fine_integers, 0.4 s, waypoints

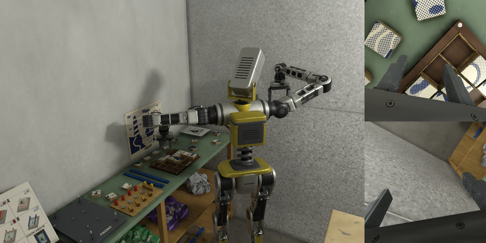R 313 -344 369, 0 0 -100, 0 100 0, 110. L 397 430 61, 14 -3 -99, -19 -98 0, 56. Base. Camera -1419 471 920, 93 -9 -35, -11 -99 -6
31290,-34373,36923,21,31412,-8,11000,39667,43010,6130,31072,-2990,2234,5588,0,0,0

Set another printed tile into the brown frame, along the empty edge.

31295,-34391,36916,20,31415,-4,11000,50148,39087,6102,31160,5384,4771,5588,-3,-4,-1
